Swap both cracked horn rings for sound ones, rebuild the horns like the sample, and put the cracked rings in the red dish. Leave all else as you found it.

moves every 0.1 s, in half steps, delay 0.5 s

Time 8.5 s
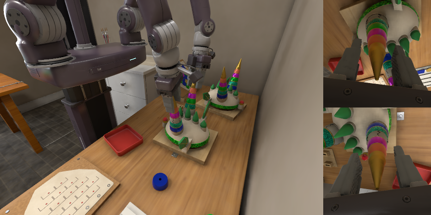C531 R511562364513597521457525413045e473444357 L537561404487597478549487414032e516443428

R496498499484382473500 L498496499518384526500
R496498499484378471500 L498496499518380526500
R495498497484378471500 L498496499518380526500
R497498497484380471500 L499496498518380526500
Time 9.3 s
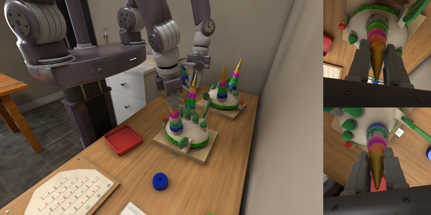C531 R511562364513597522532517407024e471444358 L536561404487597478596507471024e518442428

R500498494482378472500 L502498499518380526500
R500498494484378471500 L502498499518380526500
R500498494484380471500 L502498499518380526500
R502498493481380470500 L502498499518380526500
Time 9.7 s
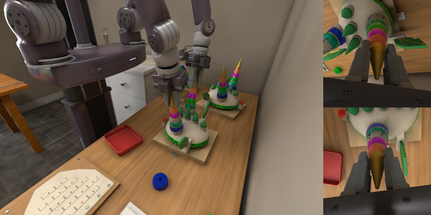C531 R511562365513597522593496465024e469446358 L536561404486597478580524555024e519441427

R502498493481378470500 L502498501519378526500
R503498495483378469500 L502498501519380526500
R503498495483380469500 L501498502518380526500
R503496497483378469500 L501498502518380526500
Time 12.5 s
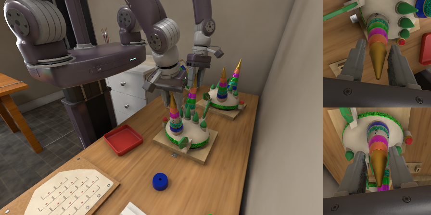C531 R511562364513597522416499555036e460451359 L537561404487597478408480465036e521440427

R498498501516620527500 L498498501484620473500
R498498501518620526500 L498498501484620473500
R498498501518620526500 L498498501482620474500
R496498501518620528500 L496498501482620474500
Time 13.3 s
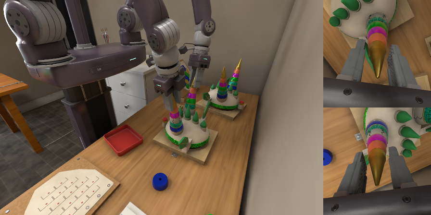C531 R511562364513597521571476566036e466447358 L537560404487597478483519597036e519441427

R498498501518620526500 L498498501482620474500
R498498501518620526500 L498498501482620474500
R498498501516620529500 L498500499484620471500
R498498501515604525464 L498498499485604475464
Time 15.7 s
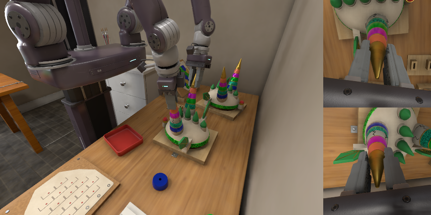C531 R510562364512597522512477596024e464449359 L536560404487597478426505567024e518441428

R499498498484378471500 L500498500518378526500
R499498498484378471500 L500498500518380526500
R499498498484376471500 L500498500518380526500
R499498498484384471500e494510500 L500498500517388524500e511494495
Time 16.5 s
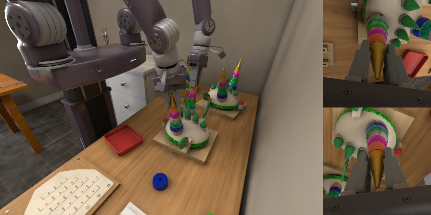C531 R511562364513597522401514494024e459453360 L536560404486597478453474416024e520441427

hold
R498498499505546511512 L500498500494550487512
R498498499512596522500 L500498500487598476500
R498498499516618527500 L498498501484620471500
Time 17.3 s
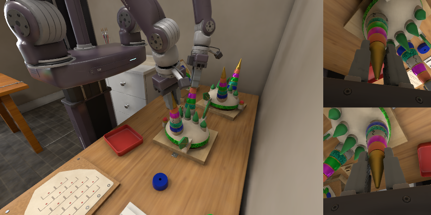C531 R511562364513597522415522452029e457455360 L537560404487597478495477403035e521440427

R498498501518620528500 L498498501482620474500
R498498501518620528500 L498498501482620474500
R498500501516620529500 L498498501482620474500
R498500501516620529500 L498498501484620471500
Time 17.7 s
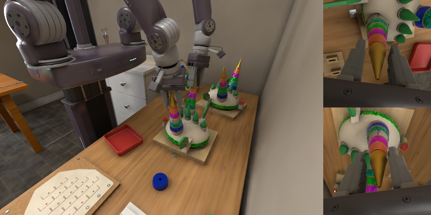C531 R511562364513597522407505535036e459452360 L537560404487597478419476446036e520440427

R498498501516620527500 L498498501484620471500
R498498501516620527500 L498498499484620473500
R498498501518620526500 L496498501484620473500
R498498501518620526500 L498498501482620474500
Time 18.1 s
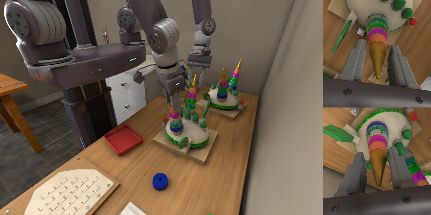C531 R511561364513597522468483593036e462450359 L537560404486597478405493530036e519441428

R498498499518620528500 L498500501482620474500
R498498501518620528500 L498498501484620473500
R498498501516620527500 L498498501484622471500
R498498501516620527500 L496498499484622473500
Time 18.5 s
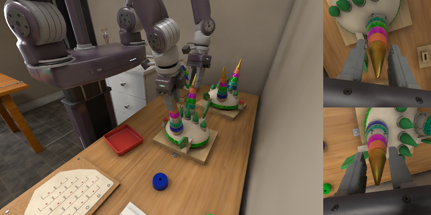C531 R511562364513597521553475581036e465448359 L537560404487597478462515591036e517442428

R498498501518620526500e506496498 L496498501482620474500e498504501
R498500501518620528500 L498498501482620474500
R498498501516620529500 L498500501484620471500
R498500499516620529500 L498498499484620471500
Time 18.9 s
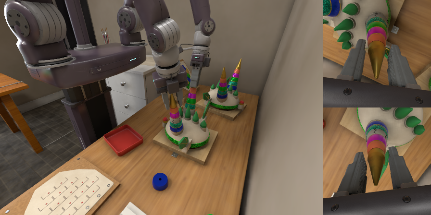C531 R511562364513597522599485507036e468446358 L537560404487597478547525584036e515443429

R498498499515604523464 L498498501485604477464
R498498501503524503500 L496498501496524495500
R498498501489436484500 L498498501508436514500
R499498498484388473500 L499498498515388525500
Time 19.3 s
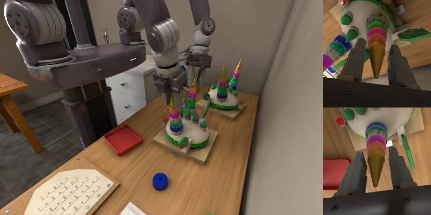C531 R511561364513597522569507428036e469445358 L537560404486597478598517513036e514443430

R499498498482378472500 L499498498518378526500
R499498496482378472500 L499498498518378526500
R499498496481378470500 L499498498518378526500
R499498496484378471500 L499498498518380526500
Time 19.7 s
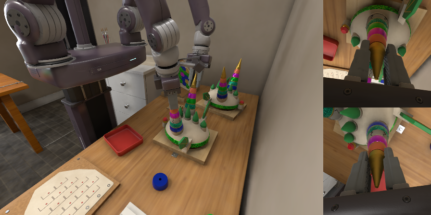C531 R511562364513597522515520403024e471444357 L536560404486597478589502454024e512445430

R499498496484378471500 L500498500518380526500
R499498496483378469500 L502498499518380526500
R499498496483378469500 L502498499518380526500
R501498496481378470500 L502498499518380526500
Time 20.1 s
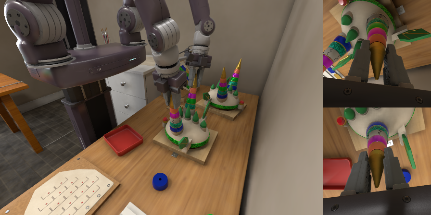C531 R511561364513597522584502445024e469445358 L536560404486597478591521535024e514443429

R501498496481378470500 L502498499519378526500
R501498496483378469500 L502498501519380526500
R501498496483380469500 L501498502518380526500
R501498496483380469500 L501498502518380526500
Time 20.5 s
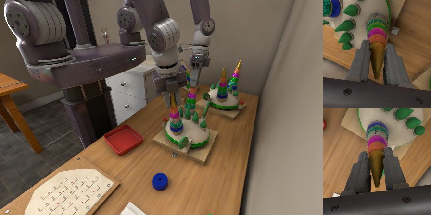C531 R511561364513597522594481529024e466447358 L536560404486597478527525593024e516442429

R501498498481378470500 L501498502518380526500
R501498498481378470500 L501498502518380526500
R501498498484378471500 L501498502518380526500
R499498498484378471500 L501498502518380526500
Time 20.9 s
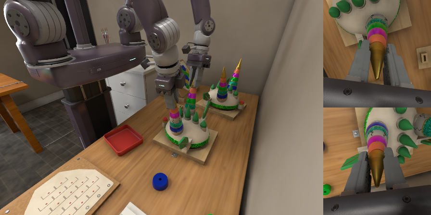C531 R510561364512597522533475591024e464449359 L536560404486597478442510581024e518441428

R499498498483378469500 L499498502518380528500
R499498498483378469500 L499498502518380528500
R499498498484380471500 L499498502518380526500
R499498498484380471500 L499498502518380526500
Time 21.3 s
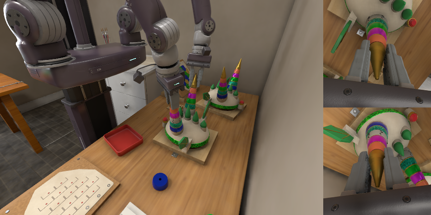C531 R510561364513597522448488584024e461451359 L536560404487597478401488508024e519441428

R499498498484386471500 L498498501518388526500
R499498498488424480500 L498498501511428516500
L498498501504472505500
hold
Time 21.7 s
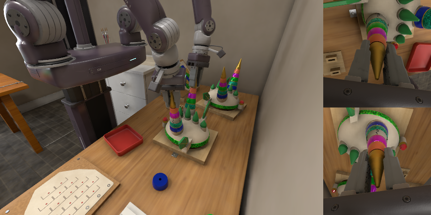C531 R511561364513597522401510514024e459453360 L537560404487597478435475429024e520440427

hold
R499498498506548509513 L498498501495548489512
R499498498514596521500 L498498501488596478500
R498498499516618527500 L498498501484620473500
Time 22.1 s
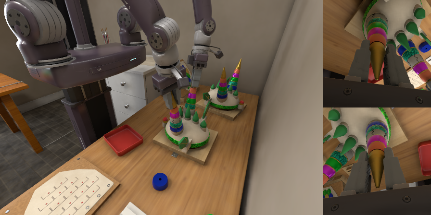C531 R511561364512597522420523444024e457455360 L537560404487597478503478402024e520440427

R496498501516620527500 L496498501482622472500
R498498501516620527500 L496498501482620472500
R498498501518620528500 L496498501482620474500
R498498501516620529500 L498498501484620473500
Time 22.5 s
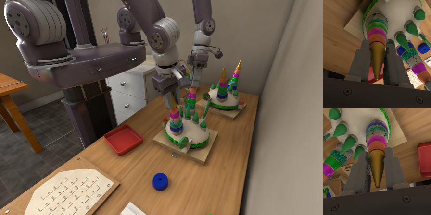C531 R511561364513597522415522452036e457454360 L537560404487597478494477403029e520440427

R498500501516620529500 L498498499484620473500
R498500501516620527500 L498498499482620472500
R498498501516620527500 L498498501482620474500
R496498501518620526500e506494498 L499498502484620473500e502500499
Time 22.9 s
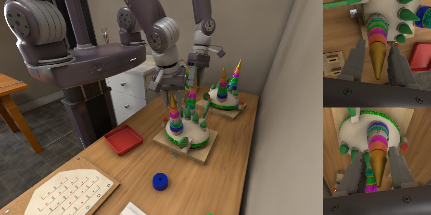C531 R511561364513597522407505536037e459452360 L537560404487597478419477446036e519440427

R498498501518620526500 L498498501484620473500
R498498499518620528500 L496498499482622474500
R498500501518620528500 L498498499482620474500
R498498501516620529500 L498498501482620472500
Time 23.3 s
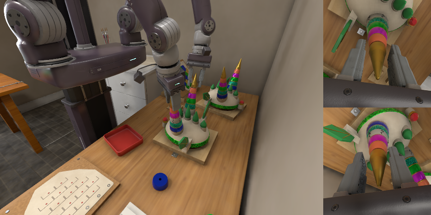C531 R511561364513597521468484593037e462450359 L537560404487597478405494530036e518441428

R498498501516620527500 L498498501484620471500
R498498501516620527500 L498498501484620471500
R498498501518620526500 L496498501484620473500
R498498501518620526500 L496500501484620473500
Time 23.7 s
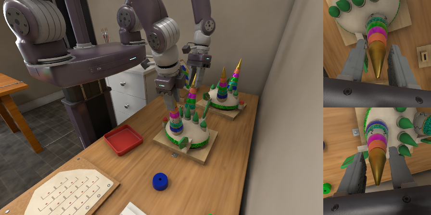C531 R511561364513597522553475581037e464448359 L537560404487597478462515591036e517441428

R498498501516620529500 L498500501484620473500
R498498501516620529500 L498498501484622473500
R498500501516620527500 L498498501482622474500
R498500501518620526500 L498498501482620472500
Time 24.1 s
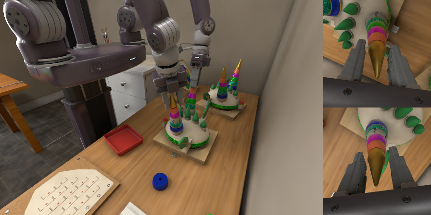C531 R511561364513597521599485508037e467446358 L537560404487597478548525584036e515442429

R498498501515604523464 L498498501485604475464
R498498499504524505500 L498498499496524495500
R498498499492436486500 L498498499510436514500
R499498498484388473500 L498498499517388524500
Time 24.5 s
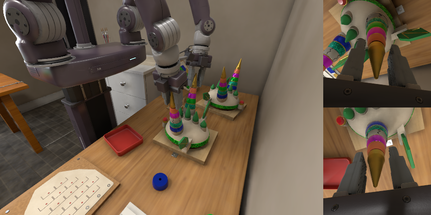C531 R511561364513597522570507429037e470444358 L537560404487597479598517514036e513444430

R499498496482378472500 L499498498518378526500
R499498496484378471500 L499498498516378527500
R499498496483376469500 L499498498516380527500
R499498496483376469500 L499498498518380526500
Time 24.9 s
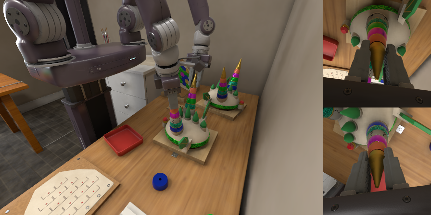C531 R511561364513597522515520403024e471443357 L537560404486597478589502454024e512445430

R499498496481376470500 L500498500518380526500
R499498496481376470500 L502498499518378526500
R501498496481378470500 L502498499518378526500
R501498496483378469500 L502498499518378526500
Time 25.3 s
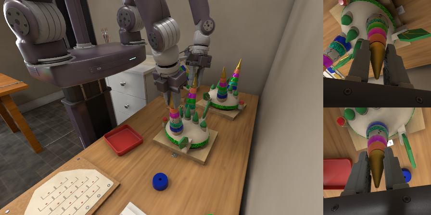C531 R511561364513597522583502444024e469445358 L536560404486597478591521535024e514443429

R501498496483378469500 L502498499518380526500
R501498496483376469500 L502498499518380526500
R501498496483376469500 L501498502518380526500
R501498496483378469500 L501498502519380526500
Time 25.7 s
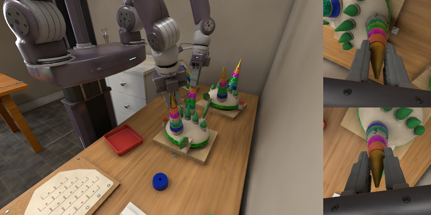C531 R510561364513597522594481529024e467446358 L536560404486597478527525593024e516442429

R501498498483378469500 L501498502519380526500
R501498498481376470500 L501498502518380526500
R501498498483378469500 L501498502518380526500
R501498498483378469500 L501498502518380526500
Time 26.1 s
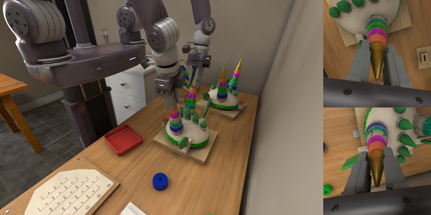C531 R510561364512597522534475591024e464448359 L536560404486596478442510581024e517441428

R499498498481378470500 L499498502518380526500
R499496498481378470500 L499498502518380526500
R499496498484376471500 L499498502518378526500
R499496498484378471500 L499498502518380526500
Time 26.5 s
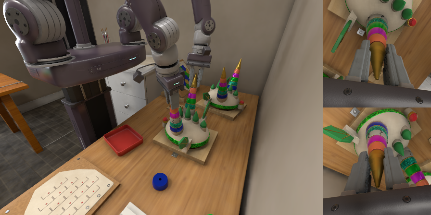C531 R510561364513597522448488585024e461450359 L536560404487597478401488508024e519440427

R499496498484386471500 L498498501515388525500
R499498498488424480500 L498498501511428516500
R498498499495468491500 L498498501506472507500
hold
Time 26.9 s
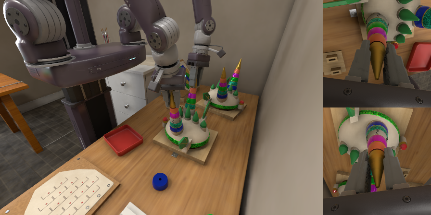C531 R511561364513597522402509515024e459452360 L537560404487597478434475429024e520440427

hold
R498498499506548509513 L498498501494548487512
R498498499514596521500 L498498501487596476500
R498498499516618527500 L496498501484618473500
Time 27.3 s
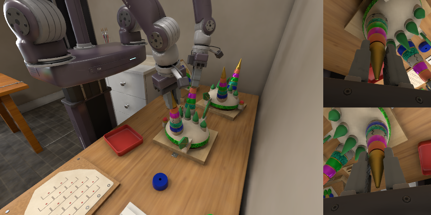C531 R511561364512597522420523444024e457454360 L537560404487597478503478402024e520440427

R498498501516618527500 L496498501484620473500
R500498500516620527500 L498498501482622474500
R498498501516620527500 L498498501482620474500
R498498501516620527500 L496498501484620473500
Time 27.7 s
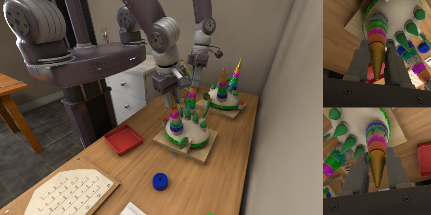C531 R511561364513597522415522452037e457454360 L537560404487597478494477403036e520440427

R498498501518620528500 L496498501484620471500
R498498501518620528500 L498498499482620474500
R498500501518620528500 L498498499482620474500
R496500501516620527500 L498498501484620473500
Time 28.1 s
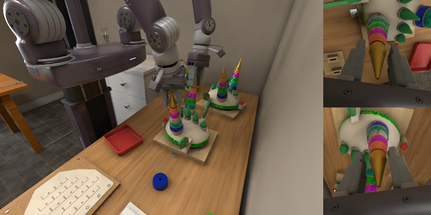C531 R511561364513597522407505536037e459452360 L537560404487597478419477446036e519440427

R496498501516620527500 L498498501484620473500
R498498501516620527500 L498498501482620474500
R498498501518620528500 L496500501482620474500
R498498501518620528500 L498498501482620472500
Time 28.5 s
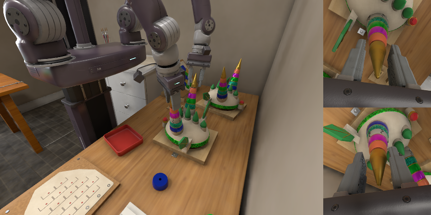C531 R511561364513597522468483593037e462449359 L537560404487597478405494530036e518441428

R498498501518620526500 L498498501484620471500
R498500499516618527500 L498498501484620473500
R498500499516620527500 L496498499484620473500
R498498501516620527500 L498498499484620473500
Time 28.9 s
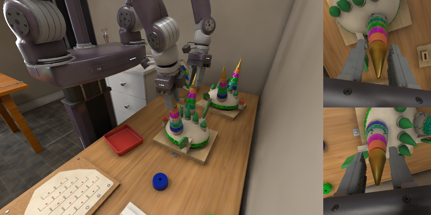C531 R511561364513597521554475581037e465447359 L537560404486597478462515591036e516441428

R498498501518620526500 L498498501484620471500
R498498501518620528500 L498498501482620474500
R498498501518620528500 L498498501482620474500
R498498501516620527500 L498500501484620473500
